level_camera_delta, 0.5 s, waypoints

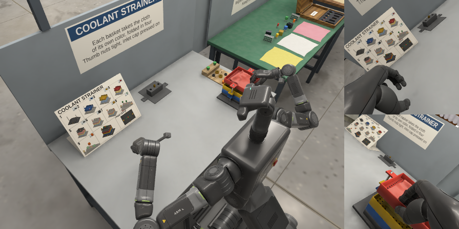R 508 1043 1164, -34 94 4, -86 -33 39, 0, tips 18 41 123, 21 55 127, 4 50 125, -12 45 121, -28 49 109. L -126 1025 655, 7 100 6, 61 0 -79, 28, tips 15 -25 124, 24 -68 125, 6 -69 125, -10 -40 66, -22 -39 59. Base. Camera 1188, 0 75 66, 100 0 0

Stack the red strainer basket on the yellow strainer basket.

R500515501500500500500t506547464i497466481m501486491r501495497l500500500 L500500500500500500501t500500500i500501500m500501500r500500500l501500499 B500500500
